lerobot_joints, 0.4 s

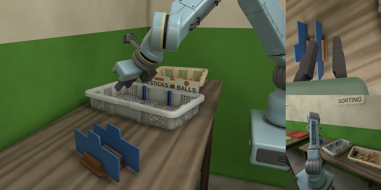R joints -35 35 22 92 136 -70 128, 531 373 193, 62 -21 -75, -33 -94 0, 26. Torso joints 462. Base. Camera 245 989 374, 35 -89 -30, -93 -36 0
{"j1.pos": -34.9, "j2.pos": 35.0, "j3.pos": 22.4, "j4.pos": 91.5, "j5.pos": 135.6, "j6.pos": -70.5, "j7.pos": 127.6, "grip.pos": 37, "t1.pos": 462.1, "forward.pos": 0.0, "left.pos": 0.0, "turn_left.pos": 0.0}

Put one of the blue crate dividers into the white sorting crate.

{"j1.pos": -38.6, "j2.pos": 39.1, "j3.pos": 20.9, "j4.pos": 82.6, "j5.pos": 143.2, "j6.pos": -79.5, "j7.pos": 131.6, "grip.pos": 37, "t1.pos": 462.8, "forward.pos": 0.3, "left.pos": 0.1, "turn_left.pos": 0.0}
